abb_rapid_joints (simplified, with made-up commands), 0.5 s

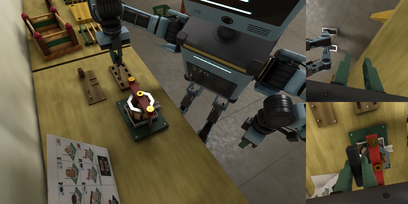R joints 146 61 -84 112 115 -112 -8, 410 -314 1127, 0 0 -100, -90 44 0, 17. L joints 148 65 -107 139 -74 87 -24, 341 257 982, 0 0 -100, 99 -11 0, 24. Torso joints 389. Base. Camera 774 129 1566, -50 -35 -79, -60 80 3
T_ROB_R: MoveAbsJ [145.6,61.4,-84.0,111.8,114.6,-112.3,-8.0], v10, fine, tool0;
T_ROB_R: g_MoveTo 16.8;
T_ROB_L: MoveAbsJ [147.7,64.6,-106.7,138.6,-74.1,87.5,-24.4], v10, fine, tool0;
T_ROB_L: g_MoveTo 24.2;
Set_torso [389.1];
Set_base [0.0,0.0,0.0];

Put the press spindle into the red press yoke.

T_ROB_R: MoveAbsJ [146.9,46.3,-83.9,111.6,119.2,-106.7,6.2], v300, fine, tool0;
T_ROB_R: g_MoveTo 1.3;
T_ROB_L: MoveAbsJ [147.7,64.6,-106.7,138.6,-74.0,87.5,-24.4], v10, fine, tool0;
Set_base [0.0,0.1,0.0];
